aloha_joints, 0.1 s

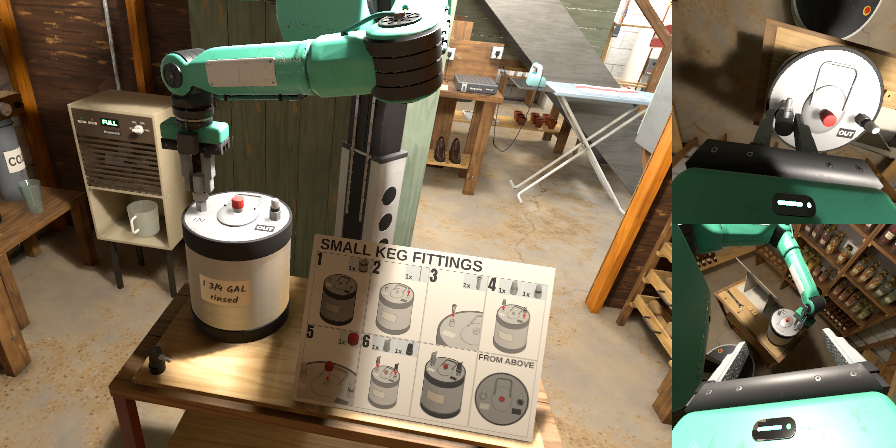R joints 85 37 -27 141 -72 89 7, 320 -81 749, 24 71 -66, 93 3 37, 110. L joints 78 39 -96 106 -103 80 -69, 542 155 314, 0 0 -100, -67 74 0, 28. Torso joints 862. Base. Camera 882 891 687, -61 -62 -49, -75 66 8
[1.366, 0.683, -1.675, 1.849, -1.792, 1.388, -1.211, 0.26, 1.490, 0.654, -0.473, 2.455, -1.262, 1.557, 0.124, 1.00, 0.862, 0.000, 0.000, 0.000]

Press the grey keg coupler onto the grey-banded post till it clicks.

[1.366, 0.683, -1.675, 1.849, -1.790, 1.389, -1.211, 0.41, 1.490, 0.655, -0.473, 2.456, -1.262, 1.557, 0.125, 1.00, 0.862, 0.000, 0.000, 0.000]
